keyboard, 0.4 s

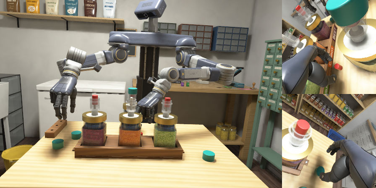R -267 223 696, -1 100 0, -10 0 -99, 62, tips 15 8 125, 24 85 125, 7 85 126, -10 40 65, -21 39 59. L 29 283 802, 0 100 1, 82 -1 57, 41, tips 15 -19 124, 24 -75 126, 7 -75 126, -10 -40 66, -21 -39 60. Base. Camera 1187, 1 19 98, 100 -5 0

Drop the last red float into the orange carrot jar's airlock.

R> a34 f64 w4 e4 x1 L> a12 f18 s4 e9
